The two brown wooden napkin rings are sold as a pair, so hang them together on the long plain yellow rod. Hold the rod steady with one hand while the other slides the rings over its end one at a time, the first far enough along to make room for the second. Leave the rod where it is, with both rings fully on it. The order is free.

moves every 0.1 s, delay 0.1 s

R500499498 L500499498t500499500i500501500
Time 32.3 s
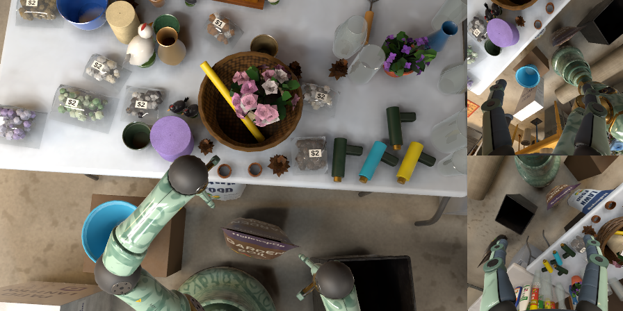C579 R545752234500600500434500575083t500451596i500549597e558724174 L481733279500600500566500425083t500550596i500451597e445721237

L498504500501499499500t500490500i500512500
L494511503502496497500t500488500
L488518507503493494500t500489500i500511500
L484526511504491491500t500492499i500510499
L482532513505489490500t500494500i500511500
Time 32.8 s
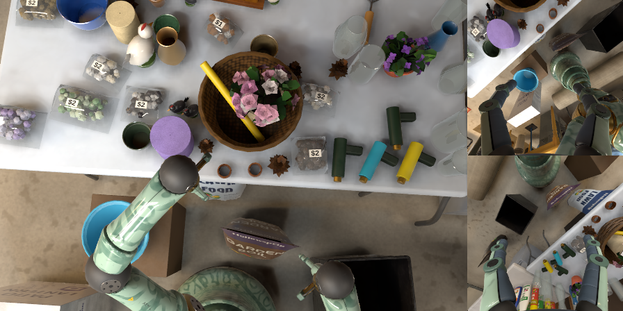C579 R545752234500600500434500575083t500451596i500549597e558724174 L478739282507600504571498430063t500537597i500463597e440724237

L482535514505488490500t500495500i500511500
L483538514506488489500t500495500i500505500
L484540515506489489500t500494500i500505500e472532499
L487542517506489489500t500493500
L490543518506489490500t500498500i500512498
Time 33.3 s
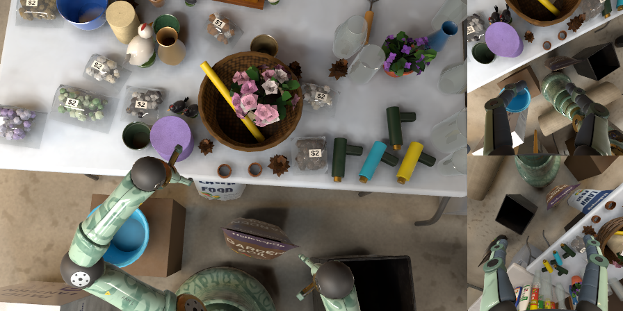C579 R545752234500600500434500575083t500450596i500549597e558724174 L469760291525595517584487447043t500528596i500474597e422740238

L495543521506489490500t500481495i500532487
L500541525506489490500t500492499i500511498
L506537528505488491500t500501500i500490502
L511531531504487491500
L514525533503486491500
